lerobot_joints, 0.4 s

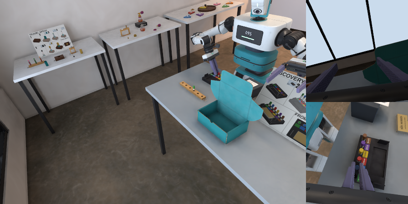R joints 44 53 -48 134 -95 86 -27, 307 -107 46, -6 44 -89, 99 12 -1, 13. L joints -7 52 49 131 -120 67 4, 481 472 308, 97 3 -23, 0 -99 -12, 128. Torso joints 342. Base. Camera 1302 870 875, -31 -72 -61, -86 49 -14
{"right_j1.pos": 44.3, "right_j2.pos": 52.6, "right_j3.pos": -47.9, "right_j4.pos": 133.8, "right_j5.pos": -94.7, "right_j6.pos": 86.1, "right_j7.pos": -26.8, "right_grip.pos": 10, "left_j1.pos": -6.8, "left_j2.pos": 51.6, "left_j3.pos": 48.7, "left_j4.pos": 130.6, "left_j5.pos": -120.2, "left_j6.pos": 66.6, "left_j7.pos": 3.8, "left_grip.pos": 100, "t1.pos": 342.0, "forward.pos": 0.0, "left.pos": 0.0, "turn_left.pos": 0.0}

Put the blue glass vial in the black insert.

{"right_j1.pos": 44.4, "right_j2.pos": 52.6, "right_j3.pos": -47.8, "right_j4.pos": 133.8, "right_j5.pos": -94.6, "right_j6.pos": 86.2, "right_j7.pos": -26.8, "right_grip.pos": 20, "left_j1.pos": -6.9, "left_j2.pos": 51.6, "left_j3.pos": 48.7, "left_j4.pos": 130.6, "left_j5.pos": -120.3, "left_j6.pos": 66.5, "left_j7.pos": 3.8, "left_grip.pos": 100, "t1.pos": 342.1, "forward.pos": 0.0, "left.pos": 0.0, "turn_left.pos": 0.0}
